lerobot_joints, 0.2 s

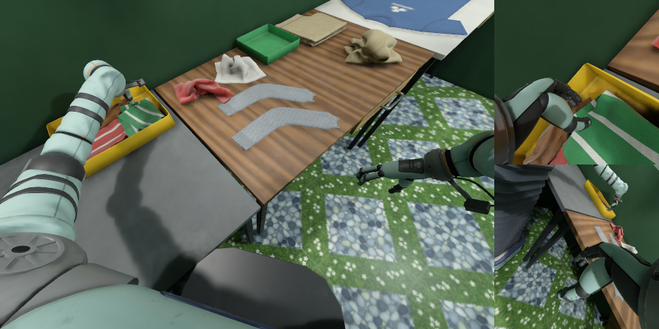R joints 42 79 -38 116 123 -67 -28, 426 -240 842, 0 -1 -100, 15 99 -1, 61, tips 13 3 105, 18 77 106, 4 77 105. L joints 40 57 -5 65 45 -79 71, 600 612 832, 8 10 -99, -63 -77 -13, 32, tips 12 -17 104, 18 -61 105, 4 -61 105. Torso joints 186. Base. Head 14 49. Camera 169 20 1287, 48 16 -86, 24 -97 -5
{"right_j1.pos": 42.0, "right_j2.pos": 79.1, "right_j3.pos": -38.4, "right_j4.pos": 115.9, "right_j5.pos": 122.6, "right_j6.pos": -67.0, "right_j7.pos": -27.6, "right_grip.pos": 76, "right_thumb_x.pos": 12.9, "right_thumb_y.pos": 3.0, "right_thumb_z.pos": 105.1, "right_index_x.pos": 17.8, "right_index_y.pos": 76.6, "right_index_z.pos": 105.7, "right_middle_x.pos": 3.5, "right_middle_y.pos": 76.7, "right_middle_z.pos": 105.5, "left_j1.pos": 40.1, "left_j2.pos": 57.2, "left_j3.pos": -4.7, "left_j4.pos": 64.7, "left_j5.pos": 44.7, "left_j6.pos": -79.0, "left_j7.pos": 70.5, "left_grip.pos": 40, "left_thumb_x.pos": 12.5, "left_thumb_y.pos": -16.8, "left_thumb_z.pos": 104.1, "left_index_x.pos": 17.5, "left_index_y.pos": -61.3, "left_index_z.pos": 105.4, "left_middle_x.pos": 3.6, "left_middle_y.pos": -61.4, "left_middle_z.pos": 105.3, "t1.pos": 185.9, "forward.pos": 0.0, "left.pos": 0.0, "turn_left.pos": 0.0, "pan.pos": 14.3, "tilt.pos": 48.6}

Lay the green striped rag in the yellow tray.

{"right_j1.pos": 42.0, "right_j2.pos": 79.1, "right_j3.pos": -38.4, "right_j4.pos": 115.9, "right_j5.pos": 122.6, "right_j6.pos": -67.0, "right_j7.pos": -27.6, "right_grip.pos": 76, "right_thumb_x.pos": 13.0, "right_thumb_y.pos": 3.1, "right_thumb_z.pos": 104.9, "right_index_x.pos": 17.8, "right_index_y.pos": 76.0, "right_index_z.pos": 105.7, "right_middle_x.pos": 3.5, "right_middle_y.pos": 76.5, "right_middle_z.pos": 105.4, "left_j1.pos": 39.9, "left_j2.pos": 58.1, "left_j3.pos": -4.3, "left_j4.pos": 66.0, "left_j5.pos": 44.6, "left_j6.pos": -79.3, "left_j7.pos": 70.4, "left_grip.pos": 40, "left_thumb_x.pos": 12.3, "left_thumb_y.pos": -17.0, "left_thumb_z.pos": 104.1, "left_index_x.pos": 17.6, "left_index_y.pos": -62.1, "left_index_z.pos": 105.5, "left_middle_x.pos": 3.6, "left_middle_y.pos": -61.2, "left_middle_z.pos": 105.3, "t1.pos": 185.9, "forward.pos": 0.0, "left.pos": 0.0, "turn_left.pos": 0.0, "pan.pos": 14.2, "tilt.pos": 48.6}
